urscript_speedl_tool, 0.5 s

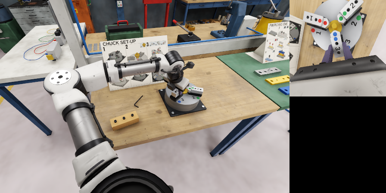R 171 455 484, 29 92 28, 69 0 -73, 30. Base. Head -14 46. Camera 577, 0 72 70, 100 0 0

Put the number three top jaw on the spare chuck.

speedl(in_tool([-0.009, 0.001, 0.017, 0.00, 0.00, 0.00]), a=5)
rq_move(255)
set_base([0.000, 0.000, 0.000])
set_head([0.00, 0.00])
